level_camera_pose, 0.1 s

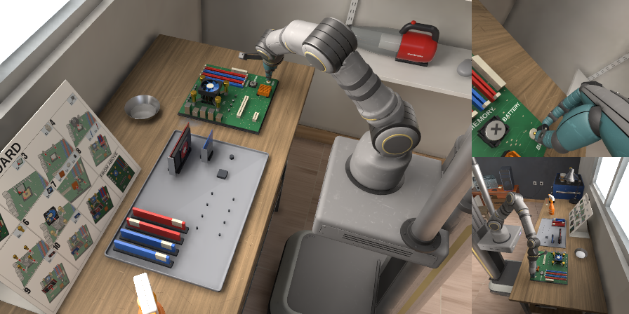R 134 886 1103, 0 100 0, 30 1 95, 1, tips 13 31 104, 13 51 105, 5 37 57. Base. Camera 926, 2 76 65, 100 -3 0
R533721526500600500530501595001t500500500i500500500m500500500 B500500500

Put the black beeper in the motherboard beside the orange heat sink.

R533722526499600500530500595000t500506498i501495499m500500501
